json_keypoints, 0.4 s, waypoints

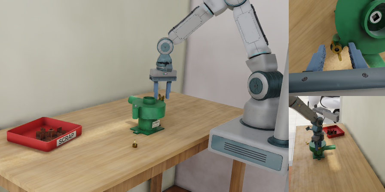R 483 106 136, 0 0 -100, 55 83 0, 44. Base. Camera -473 1437 574, 60 -76 -26, -77 -63 6
{"arm": {"points": [482.7, 106.2, 256.0, 465.0, 79.6, 136.0, 500.3, 132.6, 135.9]}, "base": [0.0, 0.0, 0.000]}

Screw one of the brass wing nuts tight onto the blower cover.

{"arm": {"points": [482.3, 105.9, 256.6, 476.7, 97.2, 136.7, 487.9, 114.2, 136.6]}}
